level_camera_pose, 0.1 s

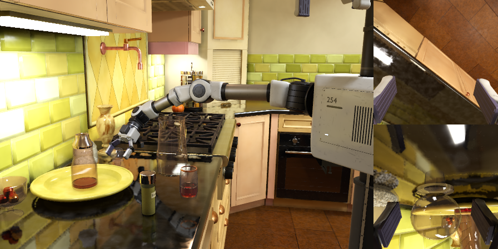R -291 406 1355, -40 67 -62, 84 0 -54, 89. L 222 -64 557, 0 100 0, 48 0 -88, 96. Camera 451, 0 20 98, 100 0 0
R427602589460567438584500446089 L555484389500600500548500412096

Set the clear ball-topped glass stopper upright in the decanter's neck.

R427601589459567438584500445089
